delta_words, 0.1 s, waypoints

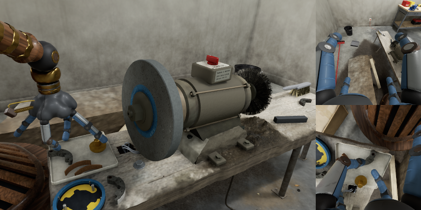R -310 427 577, 0 100 0, 9 0 100, 32, tips 0 -26 179, 146 0 157, 0 26 179, -146 0 158. L -447 -233 1182, 84 50 22, 53 -66 -53, 195, tips 0 110 179, 110 0 179, 0 -110 179, -110 0 179. Base. Camera 494, 1 44 90, 100 -2 0

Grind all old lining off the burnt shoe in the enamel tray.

R right 2 down 21 near 3 tipaway 0 close 1i499500500m500500500r500500500 L right 0 B500500500
